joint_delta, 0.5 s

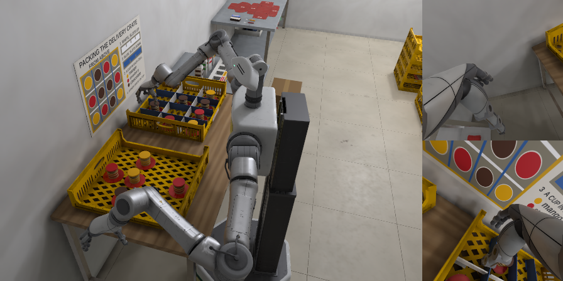R joints 77 90 -102 113 47 -40 77, 633 -473 935, 0 -1 -100, 98 -19 0, 80, tips 11 3 134, 26 99 136, 7 99 136, -11 44 71. L joints -5 80 15 127 62 -77 44, 506 522 1031, 0 0 -100, -99 -17 0, 104, tips 9 10 133, 25 -112 135, 6 -113 135, -11 -113 131. Torso joints 705. Base. Camera 106 1168 2032, 7 -77 -63, -99 -11 2

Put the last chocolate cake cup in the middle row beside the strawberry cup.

R501421508572425471537501t500499500i500500500m500500500r500500500 L499500501500500500500500 B500500500
